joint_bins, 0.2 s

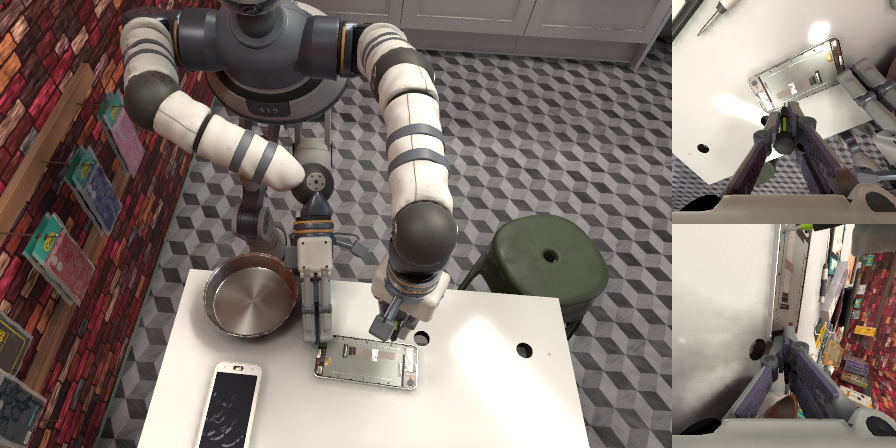R joints 138 -16 65 74 54 64 10, 579 156 23, 82 11 -55, 55 8 83, 0. L joints 153 6 2 36 -5 -86 149, 587 274 87, 0 0 -100, -45 -89 0, 10. Torso joints 308. Camera 891 196 745, -59 -3 -81, -8 100 2

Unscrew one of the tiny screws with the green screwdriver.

128 128 128 128 128 128 128 0 129 129 131 126 126 126 110 1 128
